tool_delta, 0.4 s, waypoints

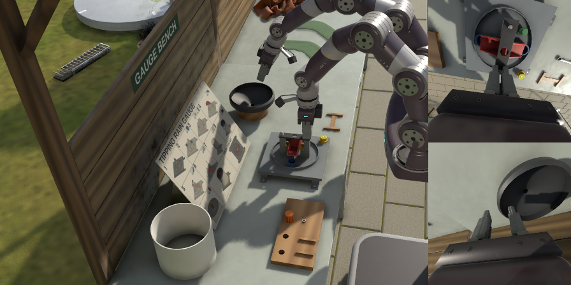R 66 1149 1761, -30 94 14, -43 0 -90, 39. L 184 1149 1383, 0 100 -1, 27 1 96, 9. Base. Camera 1274, -7 64 77, 99 11 0

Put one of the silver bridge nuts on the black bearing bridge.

R500500500 L500501500499500437515 B500500500
